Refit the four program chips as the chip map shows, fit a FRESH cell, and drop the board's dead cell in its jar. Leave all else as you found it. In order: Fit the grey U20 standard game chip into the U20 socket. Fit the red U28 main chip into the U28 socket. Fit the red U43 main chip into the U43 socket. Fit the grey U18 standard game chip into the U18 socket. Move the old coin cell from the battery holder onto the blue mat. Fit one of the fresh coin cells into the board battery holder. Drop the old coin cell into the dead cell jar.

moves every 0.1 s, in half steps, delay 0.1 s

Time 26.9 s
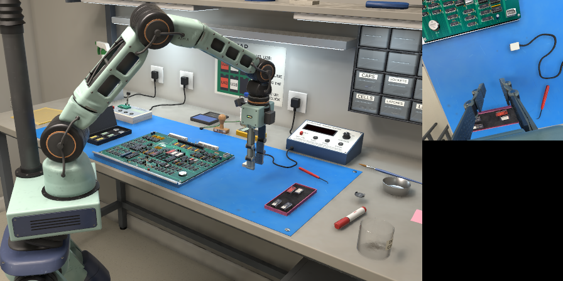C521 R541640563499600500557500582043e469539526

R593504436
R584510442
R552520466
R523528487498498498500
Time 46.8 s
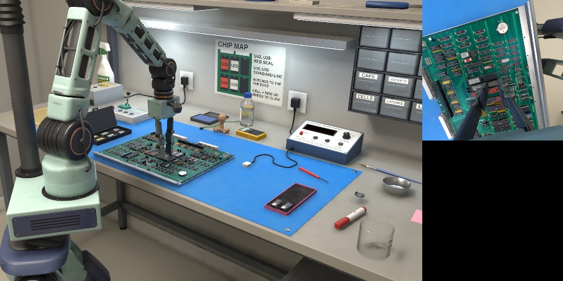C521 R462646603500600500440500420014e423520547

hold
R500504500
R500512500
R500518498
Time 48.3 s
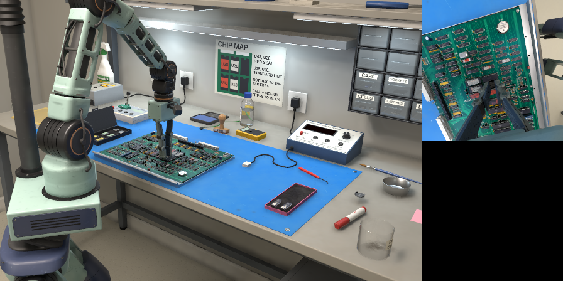C521 R462646603500600500442500419014e423520545

R523470460500444500500
R529488453500432500507
R529496449500424500500
R530496447498422500503
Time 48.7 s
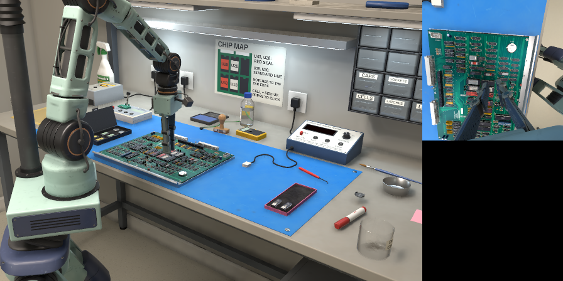C521 R467640594500600501483501401022e422518538

R530498447498424498500
R531498449498424498503
R532496447498422500500
R529498449498426500503
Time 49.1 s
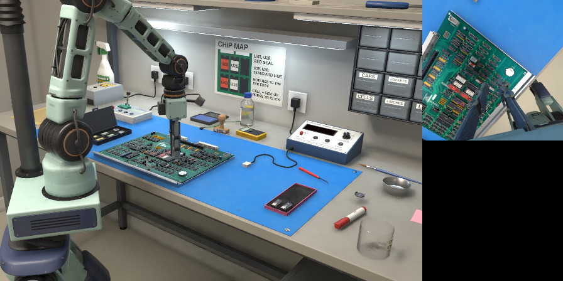C521 R474640582500600500540500408028e422517533

R526502454500432500500
R522508462500442498500
R513518476498464498500
R504526489498484500500
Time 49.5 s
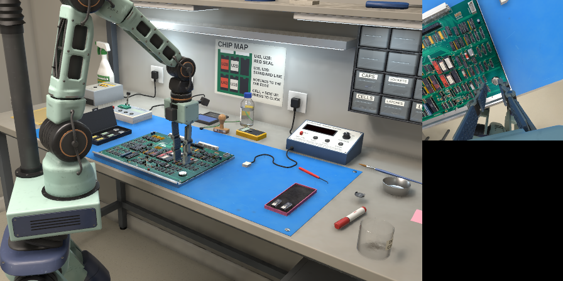C521 R479641573500600501577501436031e423517531

R502518498
R502508500
hold
hold
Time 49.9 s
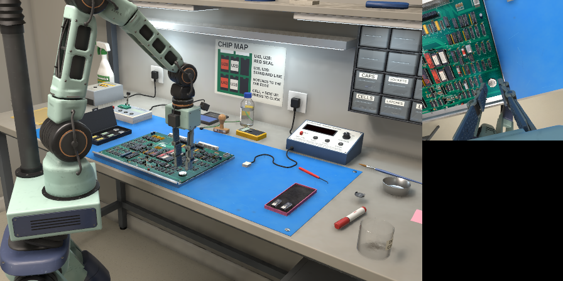C521 R479644572500600500580500439031e425517533

hold
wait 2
R498510500500498500500
R496522499
R496524499
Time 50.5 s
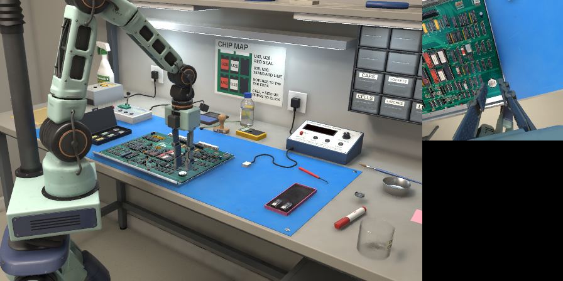C521 R479646572500600500580500440031e426518533

R498520500
R500514500
R500508500
R500504500
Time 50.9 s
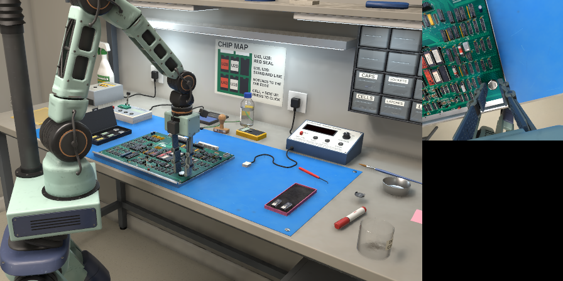C521 R479650572500600500580500440031e427518535

hold
hold
R500500500500500500484
hold
hold
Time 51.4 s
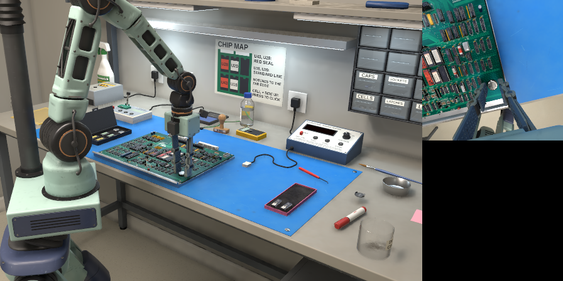C521 R479650572500600500580500440024e428518535

hold
hold
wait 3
R500496500
R500490500
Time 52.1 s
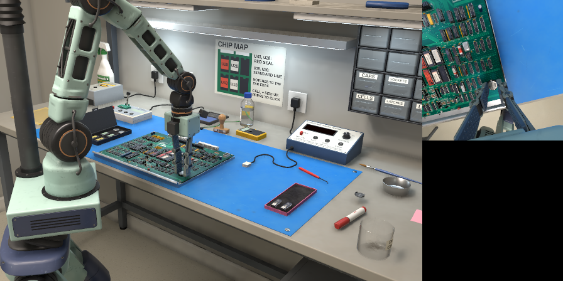C521 R479650572500600500580500440023e427518535

R500486500
R500488500
R500490500
R500490500
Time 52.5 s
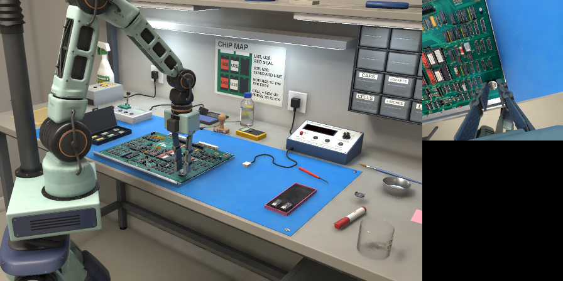C521 R479647572500600500580500440023e426518533

hold
hold
hold
R512496490
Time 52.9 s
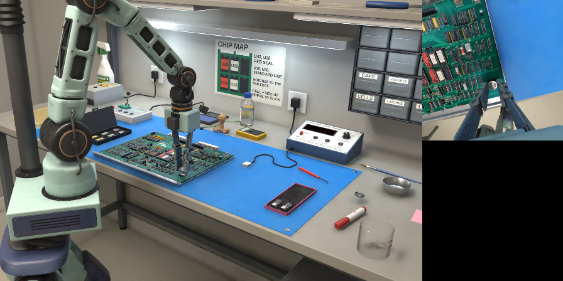C521 R479646572500600500580500440023e426518533

R529490478
R553492462
R570500450
R568518451
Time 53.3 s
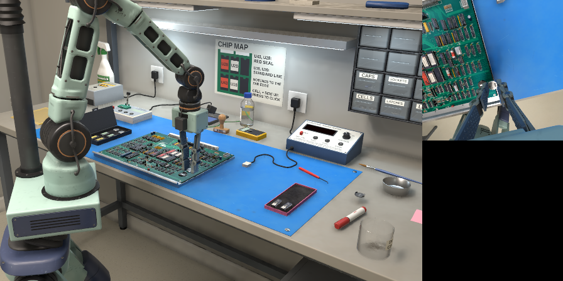C521 R489645564499600501580501440023e430518533

R554532460
R529536478
R508534491
R498520500
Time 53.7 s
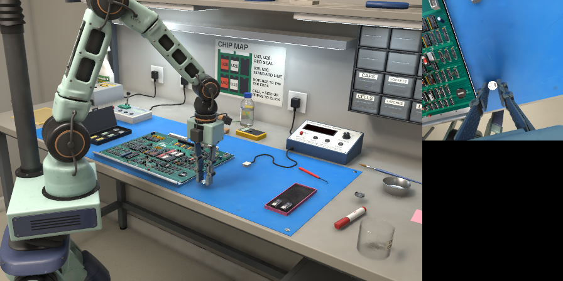C521 R496652559499600500580501440023e438521535

R498506502498500498510
R500500502500500500508
R500500500
R500502500500500500500
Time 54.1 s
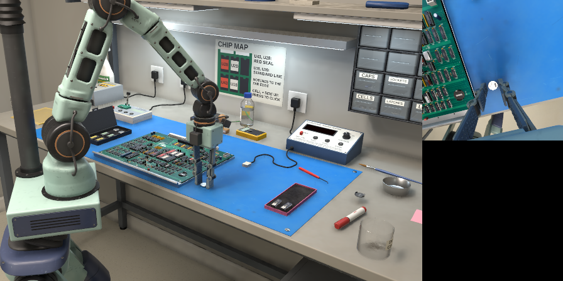C521 R496653559499600500580501440031e438521535

hold
hold
R500480500
R497458503500498500500
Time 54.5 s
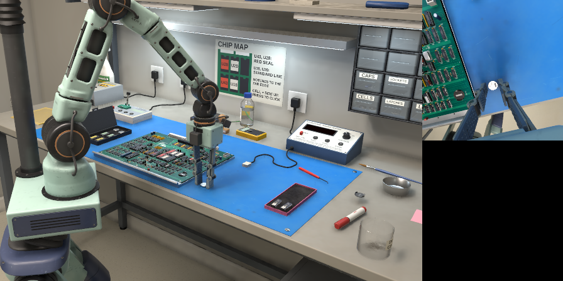C521 R496651559500600500580500440031e437521535

R483436521500492500500
R466432544500482500500
R446454570500472500500
R430484587500464500500
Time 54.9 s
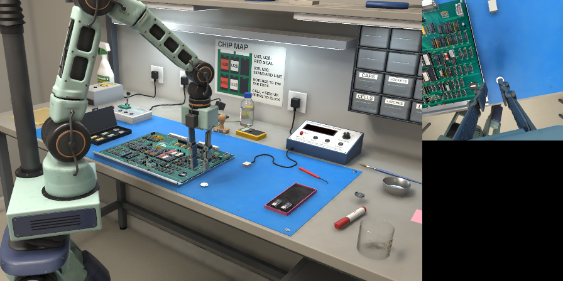C521 R489639568500600500587500451031e427518532

R422500598500460502500
R422500598500460502500
R424500596500460500500
R424500598502460500500
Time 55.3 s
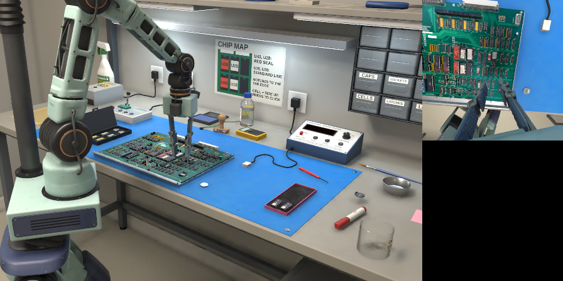C521 R473639589501600499598499479031e425518536

R424500598502460502500
R424500598502460502500
R422500598502460500500e499512545
R422498596502460500500e498514549
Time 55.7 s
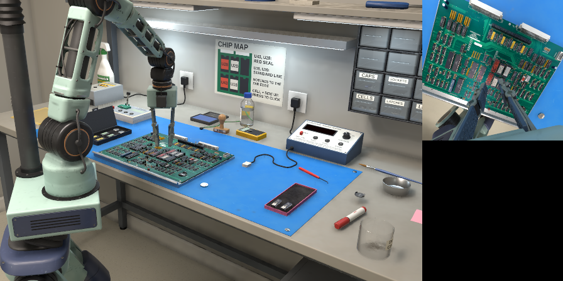C521 R456639611500600499600500509031e425520545

R422498598502458500500
R426500597502460500500
R424500598502460500500
R422500598502460500497
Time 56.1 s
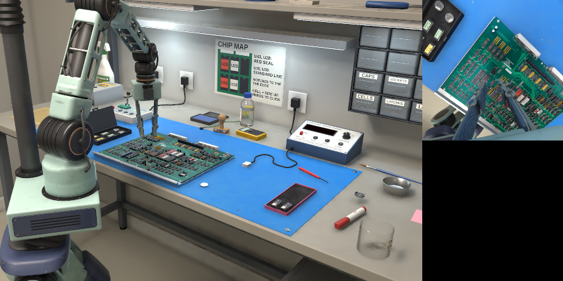C521 R440638633500600500592500540031e426525557

R422500598502460500500
R424500596502460500500
R422500598502460500500
R427500595502462500500
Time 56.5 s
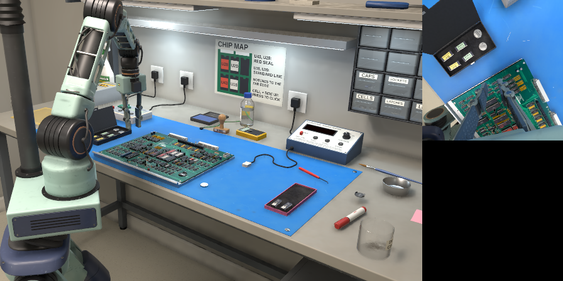C521 R423638654500600500576500565028e425534573

R430506589502464500500
R441516575502470500500
R466526546502482500500
R486530519502492500500
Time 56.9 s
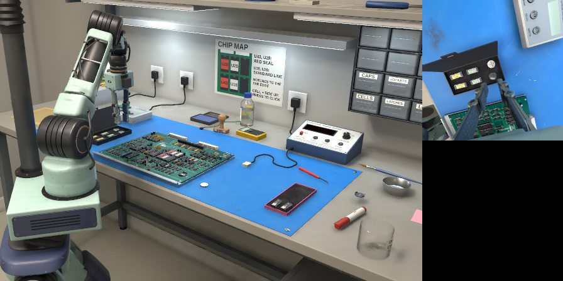C521 R411641670500600499560500580028e422546587

R499522504
hold
hold
hold
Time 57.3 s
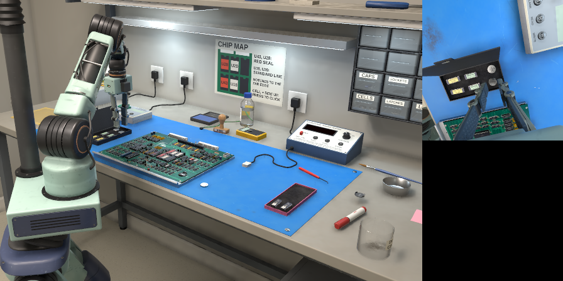C521 R411644671500600500559500581028e422547587

R500500500
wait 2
R500514500
R502526500500498500500
R502530500
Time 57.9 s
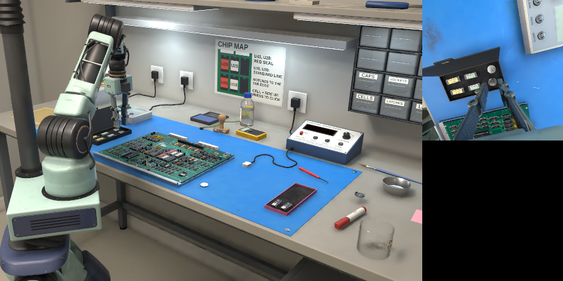C521 R411646671500600500559500581028e422548588

R500528498
R500520498
R500510500
R500504502
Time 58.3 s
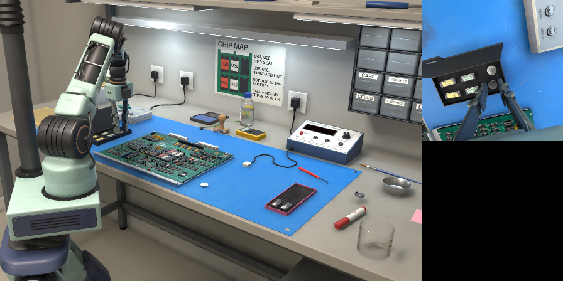C521 R411651670500600500558500581028e422549589

hold
hold
R500500500500500500489
hold
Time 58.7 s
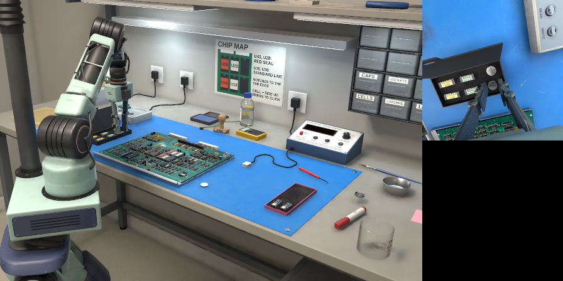C521 R411652671500600500558500581027e422549589

hold
hold
hold
hold
R500500500500500500490
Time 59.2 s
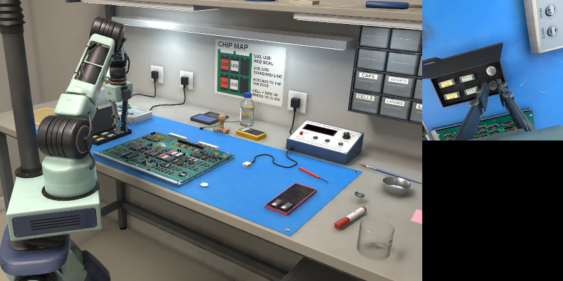C521 R411652671500600500558500581023e422549589

hold
hold
hold
hold
R500482500
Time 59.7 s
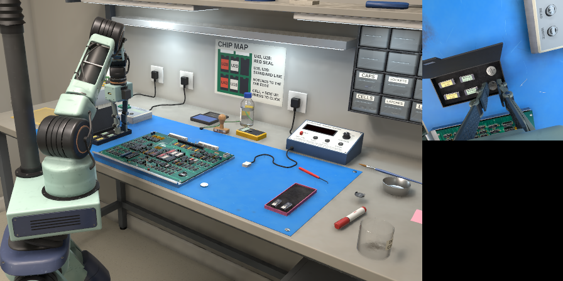C521 R411652671500600500558500581023e422549589

R503460497500502500500
R515442479500510500500
R530442457500520500500
R549460433500532500500
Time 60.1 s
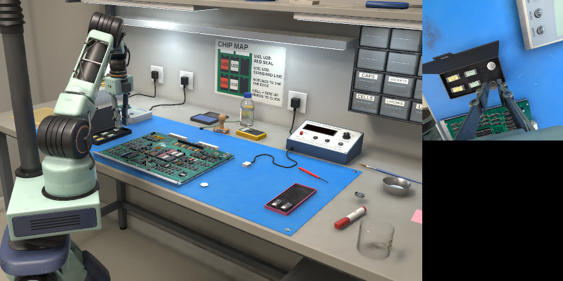C521 R414641666500600501564499577023e423542583

R562486413498540502500
R567500406498544502500
R569500406498544502500
R570500404498546500500
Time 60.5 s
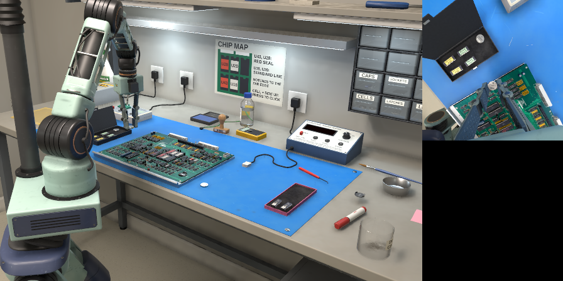C521 R428639646500600501585500552023e426530567

R568500404498546500500
R568500404498544500500
R567500406498544500500
R570500404498544500500
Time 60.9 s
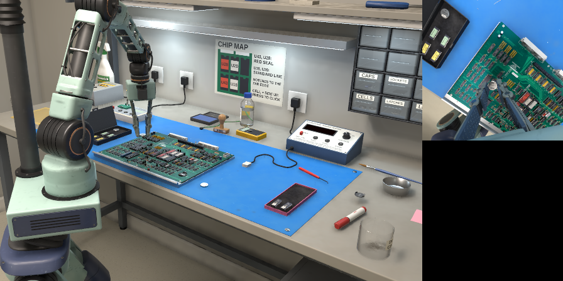C521 R443639625500600501598500520023e425522552

R569500406498544500500
R567500406498544500500
R567500406498544500500
R567500406498544500500
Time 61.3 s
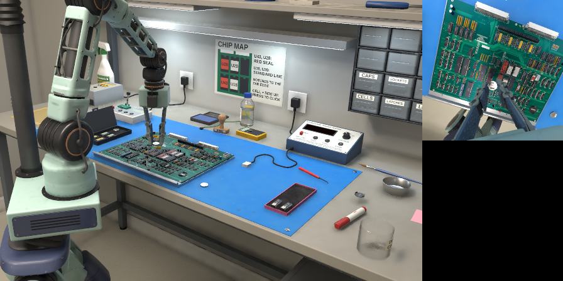C521 R457639604500600501599500487023e423518540

R570502404498546500500
R567502406500544500500
R567502406498544500500
R561506415498540500500
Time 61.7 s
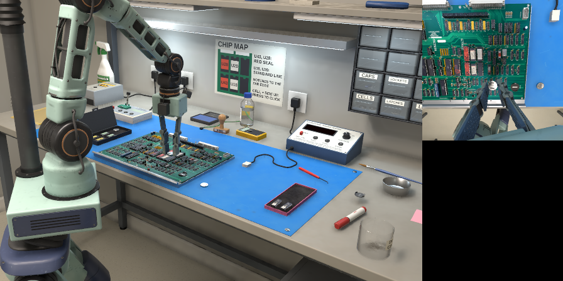C521 R472639583500600501589501454023e422517532

R552512431498532500500
R532522458498520500500
R512528482
R503520497
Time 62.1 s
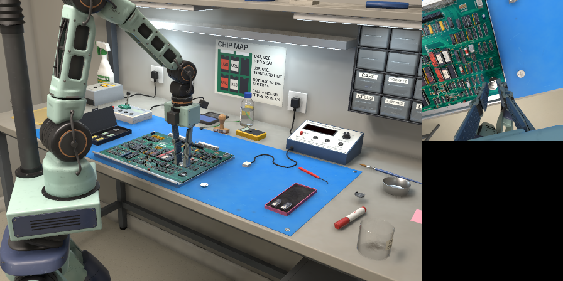C521 R479644572499600500580501440023e425517532

R500508500
hold
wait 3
R500500500500502500500
hold
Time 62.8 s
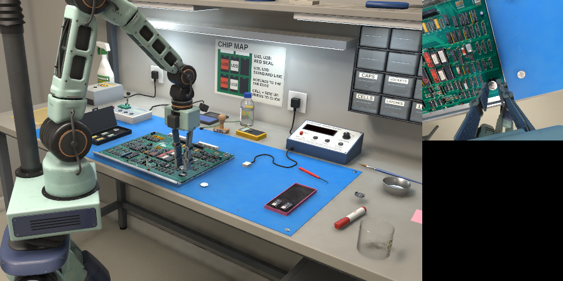C521 R479645572500600500580500440023e425517533

hold
R500510500
R498520500
R498520498
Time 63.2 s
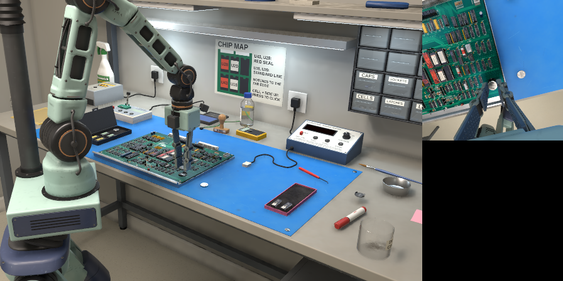C521 R479646572500600500580500439023e426518534

R500514498
R500508500
R500502500500500500510
R500500500500500500507
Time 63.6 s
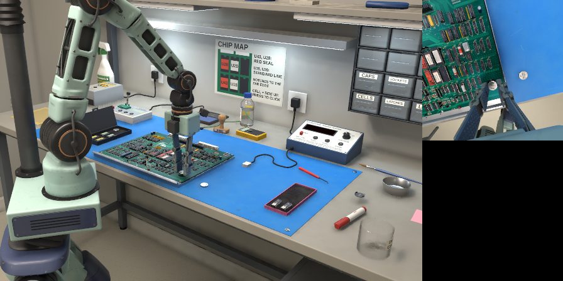C521 R479649572500600500580500439023e427518534

R500500500
hold
hold
R500492500
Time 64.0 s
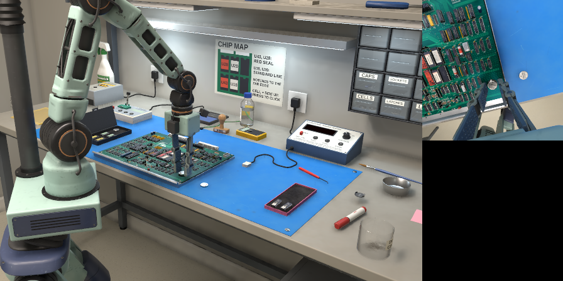C521 R479649572500600500579500439030e427518534

R500486500
R500490500
hold
R500500500
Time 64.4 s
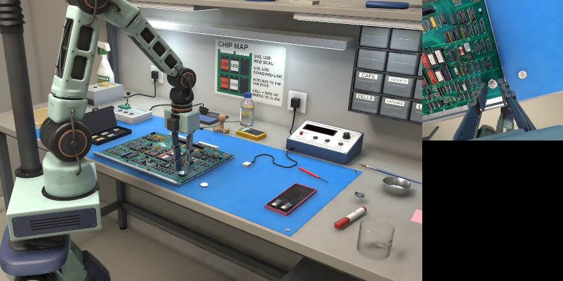C521 R479647572500600500580500439030e426518534

hold
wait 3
R500500500500500500483
hold
hold
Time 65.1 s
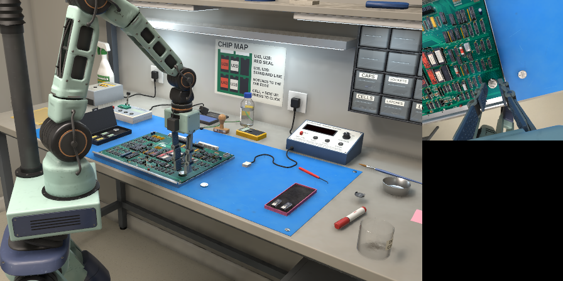C521 R479647572500600500580500439023e426518533

hold
R500504500
R500510500
R500512500
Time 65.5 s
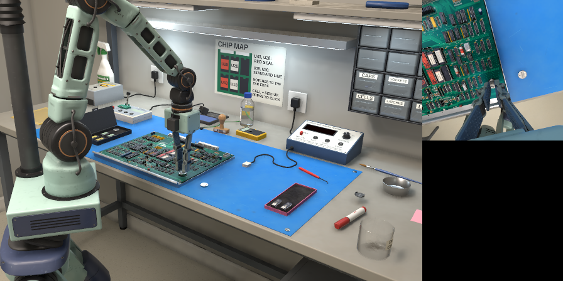C521 R479648572500600500580500439013e427518534

R500510500
R500510500
R500514500
hold
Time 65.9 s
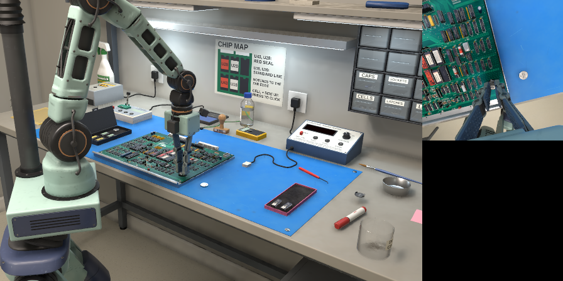C521 R479649572500600500580500439013e427518534

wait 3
R500494500
R505476495500500500509
R532470476
R560476458500500500516
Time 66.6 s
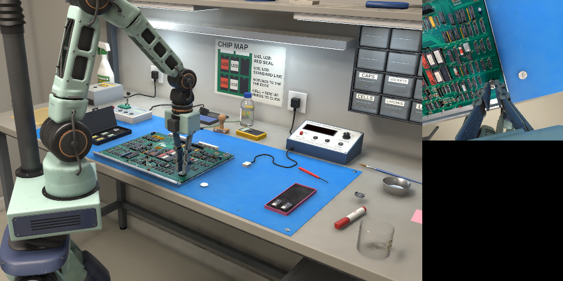C521 R480646571500600500580500439019e426518532

R574490448
R570502450500500500505e531508509
R549514463
R526522483
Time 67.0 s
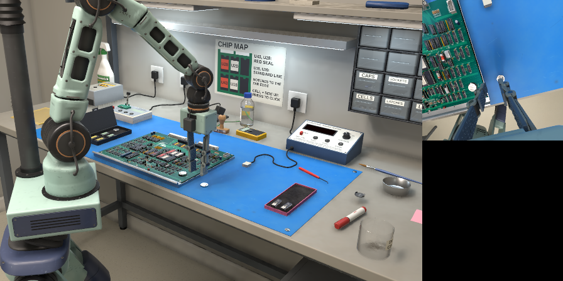C521 R494644560499600501579501439033e432519533

R511516494
R502506498
R500500500
hold
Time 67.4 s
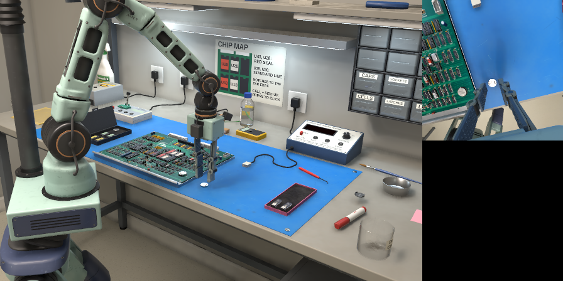C521 R496647559499600500579501439033e434520534

hold
hold
hold
R498510500500498500500
R498522500
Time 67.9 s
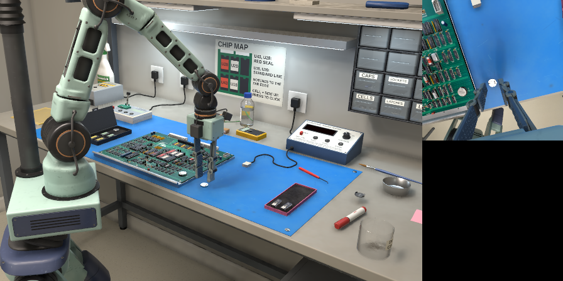C521 R496648559500600500580500440033e435520534

R498524500
R498522500
R498514500
R500508500
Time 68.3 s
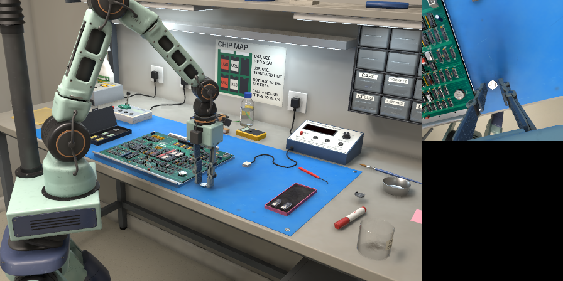C521 R496652559500600500580501440033e437521536

hold
hold
R500500500500500500484
hold
